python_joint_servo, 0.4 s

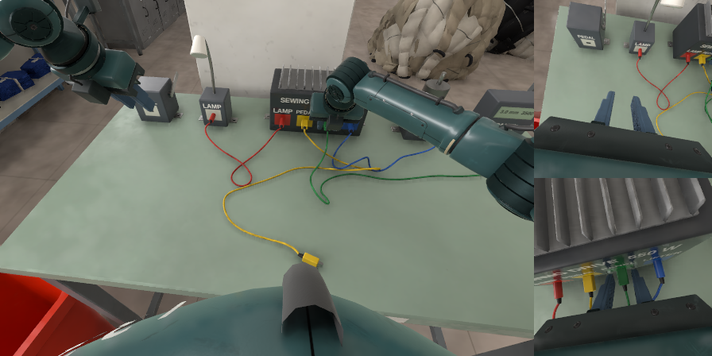R joints 75 15 -78 64 49 -70 51, 672 -81 868, 52 1 -85, 0 -100 0, 30. L joints 77 67 -62 115 74 -83 38, 500 298 1011, 51 -7 -86, -13 -99 0, 30. Torso joints 348. Base. Head 7 48. Camera 107 10 1274, 66 8 -74, 12 -99 0
right.servo_j([1.307, 0.258, -1.359, 1.112, 0.861, -1.214, 0.897])
right.gripper.move(0.030)
left.servo_j([1.344, 1.176, -1.075, 2.009, 1.285, -1.440, 0.656])
left.gripper.move(0.030)
torso.move(0.348)
base.move(0.000, 0.000, 0.000)
head.move(0.122, 0.839)

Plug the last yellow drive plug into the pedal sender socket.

right.servo_j([1.326, 0.293, -1.345, 1.201, 0.868, -1.274, 0.925])
left.servo_j([1.345, 1.177, -1.075, 2.010, 1.285, -1.440, 0.657])
